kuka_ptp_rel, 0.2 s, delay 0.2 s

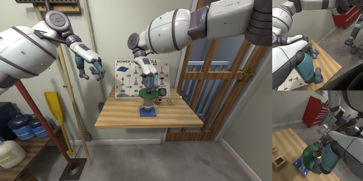R joints 159 19 -123 79 -34 111 32, 706 -89 157, -2 0 -100, -96 -29 2, 23, tips 24 28 133, 25 89 135, 9 54 91. L joints 119 44 -50 92 118 -103 -48, 697 187 219, 1 0 -100, 28 96 0, 24, tips 24 -28 133, 25 -89 135, 9 -54 93. Torso joints 283. Camera 268 -4 381, 88 -4 -47, -5 -100 0

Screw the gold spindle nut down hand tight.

R: PTP_REL {A1 -0.06, A2 -0.63, A3 1.81, A4 2.05, A5 -6.50, A6 2.79, A7 -9.85}
R: GRIP(23.3)
L: PTP_REL {A1 0.00, A2 0.09, A3 0.06, A4 0.03, A5 0.06, A6 -0.02, A7 -0.03}
L: GRIP(23.7)
